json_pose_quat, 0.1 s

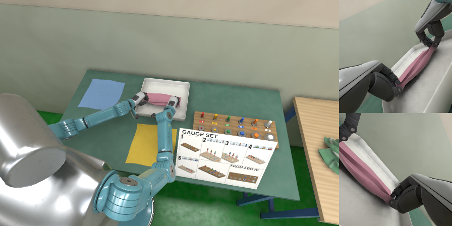R 650 -206 877, 42 -14 -90, 91 4 42, 1, tips 16 40 123, 21 56 125, 4 56 125. L 617 -12 876, 40 -13 -91, -89 15 -42, 2, tips 16 -40 122, 21 -56 124, 4 -58 124. Base. Camera 42 -395 1834, 48 19 -86, 33 -94 -2
{"right": {"position": [0.650, -0.206, 0.877], "rotation": [0.202, 0.684, 0.694, 0.101], "gripper": 0.001, "thumb": [0.016, 0.040, 0.123], "index": [0.021, 0.056, 0.125], "middle": [0.004, 0.056, 0.125]}, "left": {"position": [0.617, -0.012, 0.876], "rotation": [0.116, -0.624, 0.750, -0.184], "gripper": 0.002, "thumb": [0.016, -0.040, 0.122], "index": [0.021, -0.056, 0.124], "middle": [0.004, -0.058, 0.124]}, "base": [0.000, 0.000, 0.000]}

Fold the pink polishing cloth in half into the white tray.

{"right": {"position": [0.643, -0.207, 0.870], "gripper": 0.000, "thumb": [0.017, 0.046, 0.121], "index": [0.021, 0.051, 0.123], "middle": [0.004, 0.055, 0.124]}, "left": {"position": [0.609, -0.014, 0.870], "rotation": [0.116, -0.624, 0.751, -0.184], "gripper": 0.000, "thumb": [0.016, -0.042, 0.121], "index": [0.021, -0.054, 0.123]}}
